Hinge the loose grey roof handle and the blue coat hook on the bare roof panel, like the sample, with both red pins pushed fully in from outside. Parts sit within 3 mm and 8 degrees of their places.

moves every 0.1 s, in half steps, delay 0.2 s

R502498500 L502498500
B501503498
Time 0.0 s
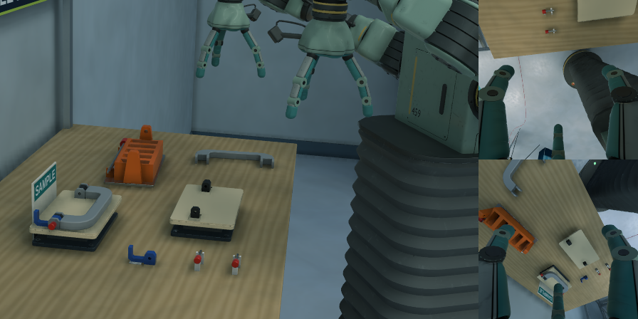C518 R501591696500600500531500405142t500418647i571541647m429541647e533551755 L544583591500600500469500595142t500582647i571459647m429459647e589543540

B505510492
B510520484
R503496490 L503500490 B515531476
L502502486 B519540470
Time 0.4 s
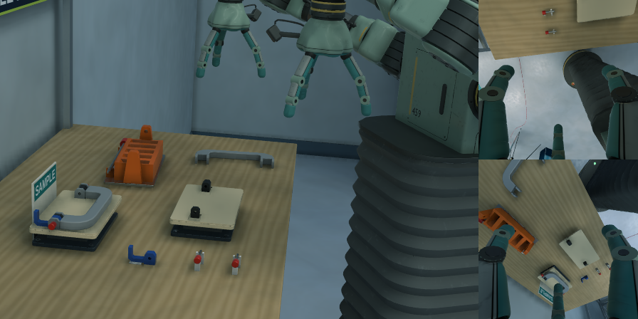C518 R502591696500600499529499404142t500418647i571541647m429541647e533551755 L543583591500600500471500596142t500582647i571459647m429459647e588543539

B524548463
B528555458
B530559454
B531561452
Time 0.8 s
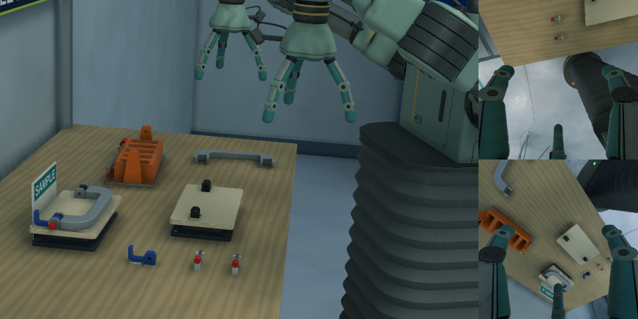C518 R502590687500600500521500402142t500418647i571541647m429541647e538551745 L533583579500600500479500598142t500582647i571459647m429459647e575543526

R502498502 B532562451
B532562452
B530560454
B528555458
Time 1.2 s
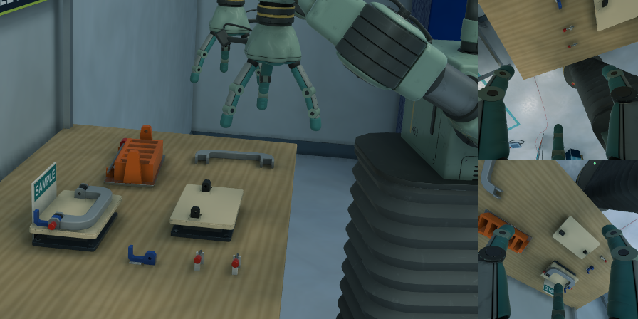C518 R502591678500600500507500400142t500418647i571541647m429541647e546551730 L518583566500600500493500600142t500582647i571459647m429459647e552543508

B525549462
B521541468
B515532475
B510522483
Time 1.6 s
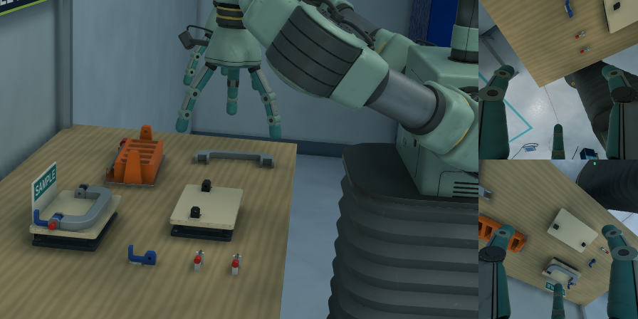C518 R500590668500600500495500400142t500418647i571541647m429541647e550551715 L503584555500600500505500600142t500582647i571459647m429459647e529543493

B505512491
hold
hold
hold
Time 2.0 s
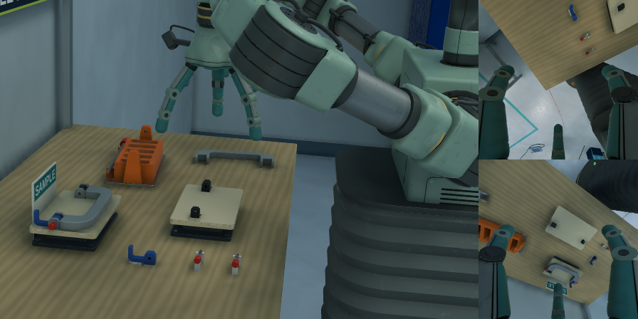C518 R499590665500600500491500400142t500418647i571541647m429541647e553551709 L497583552500600500509500600142t500582647i571459647m429459647e519542488

hold
hold
hold
hold
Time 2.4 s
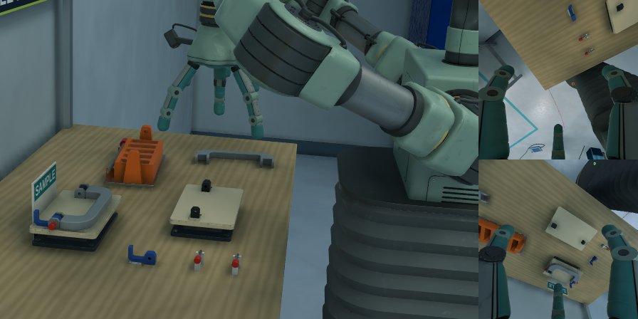C518 R500591666500600500491500400142t500418647i571541647m429541647e552551708 L498583553500600500509500600142t500582647i571459647m429459647e519543488

hold
hold
hold
hold
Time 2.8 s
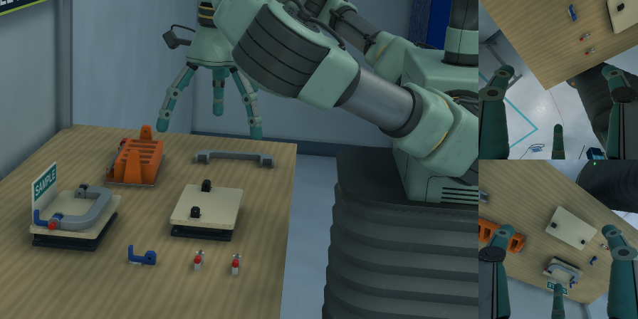C518 R500591665500600500491500400142t500418647i571541647m429541647e552551708 L498583553500600500509500600142t500582647i571459647m429459647e519543488

hold
R505508521500480500500t500505500i496498500m504498500 L508498471
R508518545502458500500t500512500i490494500m510494500 L514498441
R514532579502428500500i490494500m510494500 L523498404
R517542599502408502500t500509499i491495499m509495499 L528496381
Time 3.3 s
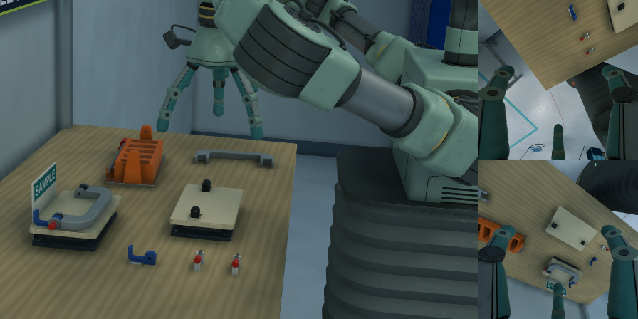C518 R500591667500600500496500400142t500421647i568539647m432539647e552551708 L498583551500600500509500600142t500582647i571459647m429459647e519543488

R519550616502394502500t500506500i491495500m509495500 L532498367
R519554626502386502500t500505500i490494500m510494500 L530498365
R519556630502382502500t500506500i490494500m510494500 L528498379
R519556632502380502500t500507500i490494500m510494500 L523498400
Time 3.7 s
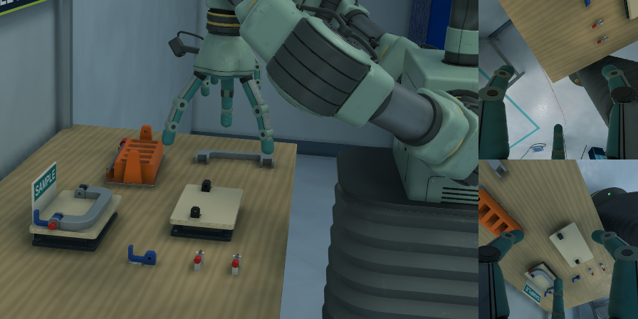C518 R502599683499600500544501410114t500433647i556532647m444532647e561555715 L502583532500600500509500600142t500582647i571459647m429459647e529544473

R519558632502380502500t500508500i490494500m510494500 L517498436
R521558632503380504500t500508500i490494500m510494500
R521558632501380504500t500508500i490494500m510494500
R521558632501380504500t500508500i490494500m510494500
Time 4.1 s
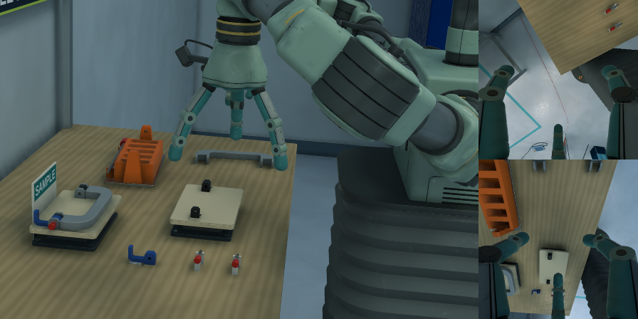C518 R505608705498600500590501457090t500442647i544525647m456525647e572560721 L505583517500600501509500600142t500582647i571459647m429459647e540547461

R519558632501380504500t500509500i489494500m511494500
R519558630501380504500t500511500i490494500m510494500
R519560628499380504500t500512500i495497500m505497500
R519562626500380502500t500512500i496498500m504498500
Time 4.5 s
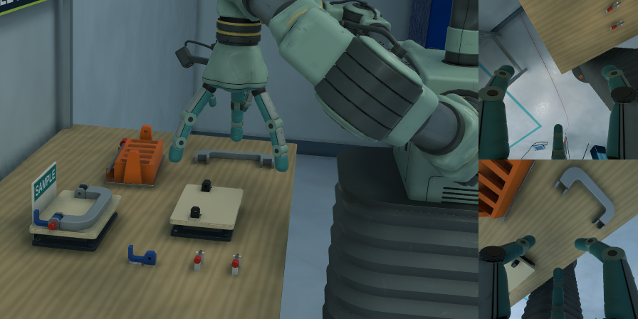C518 R507618726497600498597504523064t500453647i532518647m468518647e579565724 L505583516500600500509500600142t500582647i571459647m429459647e541547460

R518564619500384502500t500509500i499500500m501500500
R517566613500386502500t500506499i489494497m511494497
R514574603499390504500t500505500i499499500m501499500
R514580591499394504500t500508498i491495497m509495497
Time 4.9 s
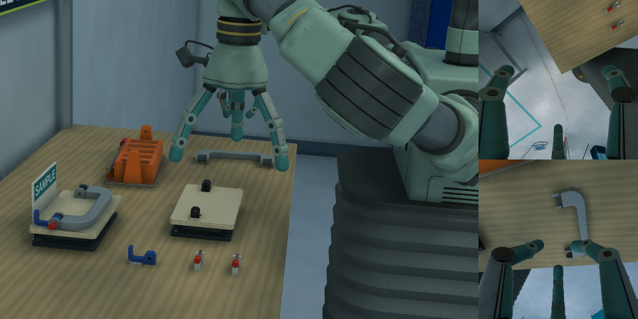C518 R510629747498600495563505577048t500466647i527515647m473516647e578568725 L505583516500600500509500600142t500582647i571459647m429459647e541547460

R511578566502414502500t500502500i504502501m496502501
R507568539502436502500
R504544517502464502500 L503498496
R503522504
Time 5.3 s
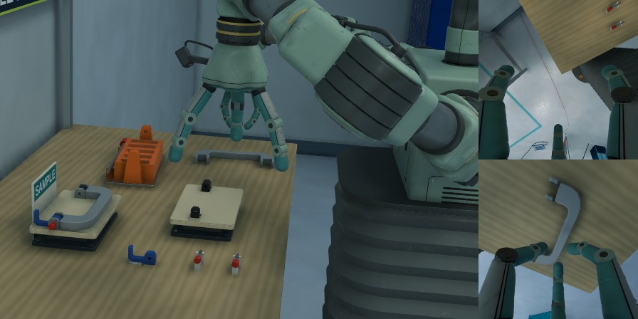C518 R512642761500600493513507599037t500472646i522513646m478513646e568574722 L505583517500600500509500600142t500582647i571459647m429459647e541547460

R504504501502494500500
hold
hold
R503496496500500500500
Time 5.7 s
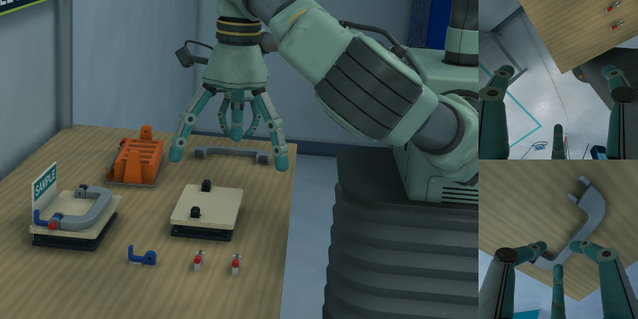C518 R512647763501600494501506600043t500470646i526515646m474515646e565577721 L505583516500600500509500600142t500582647i571459647m429459647e541547460

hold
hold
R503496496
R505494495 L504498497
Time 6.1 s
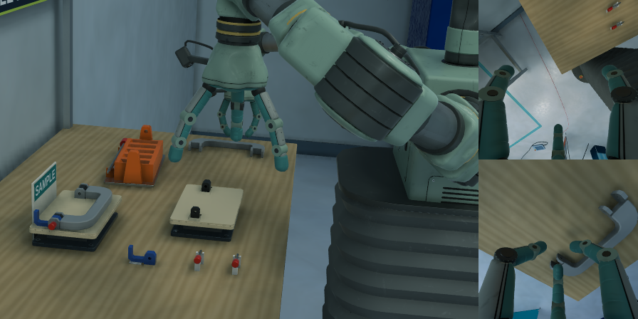C518 R512647763501600494501506600043t500470646i526515647m474515646e565577721 L505583516500600500509500600142t500582647i571459647m429459647e541547460

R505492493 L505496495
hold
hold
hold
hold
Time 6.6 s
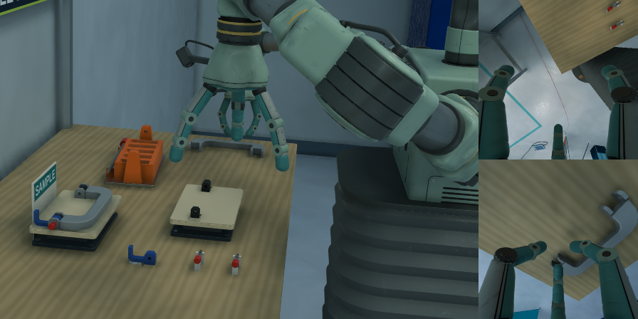C518 R513646762501600494501506600043t500470646i526515647m474515646e566577721 L505583516500600500509500600142t500582647i571459647m429459647e541547460

R503476496
R504454497
R515424496
R529406496
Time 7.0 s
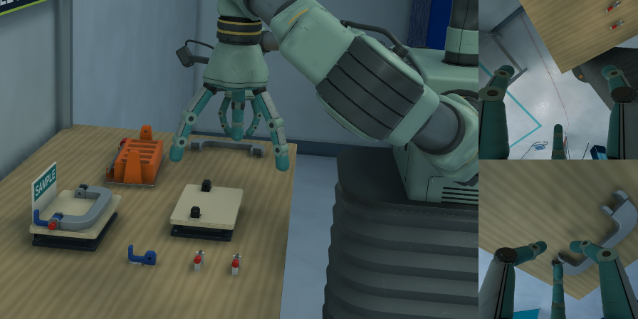C518 R513645762501600494501506600043t500470646i526515647m474515647e566576721 L505583516500600500509500600142t500582647i571459647m429459647e542547460

R553410493
R572428489
R576456488
R566478491
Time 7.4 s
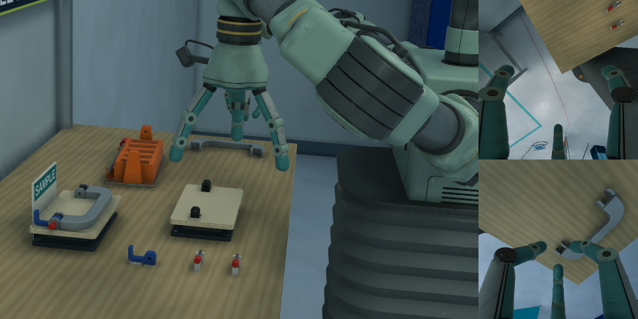C518 R518632762500600494501506600043t500470646i526515647m474515647e572570723 L505583516500600500509500600142t500582647i571459647m429459647e542547460

R543490494
hold
hold
hold
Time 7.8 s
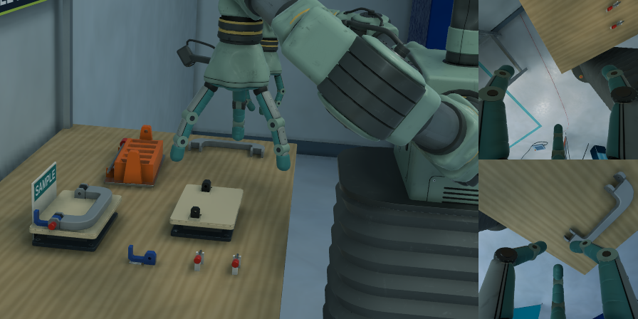C518 R527628761500600494501506600043t500470646i526515647m474515647e586570727 L506583516500600500509500600142t500582647i571459647m429459647e541547460

hold
hold
hold
hold
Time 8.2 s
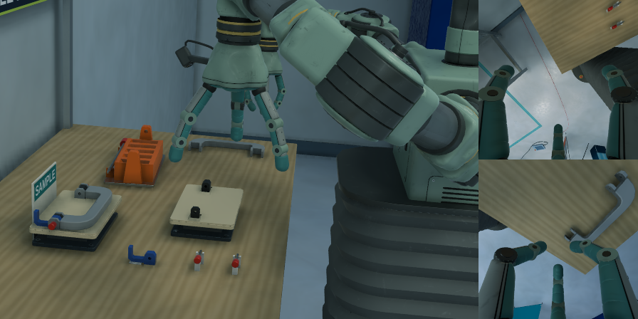C518 R527628761501600494501506600043t500470646i526515647m474515647e587570727 L505583516500600500509500600142t500582647i571459647m429459647e541547460

R502496498
hold
R504496499
hold
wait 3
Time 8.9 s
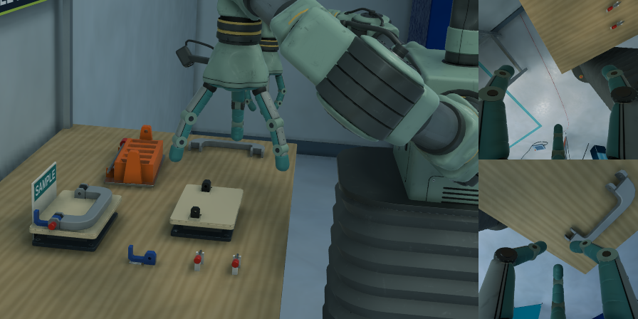C518 R528628761501600494501506600043t500470646i526515647m474515647e587570727 L505583516500600500509500600142t500582647i571459647m429459647e541547460

B500496500
B500486499
R502498500 B500471499
B501458498
B501450498
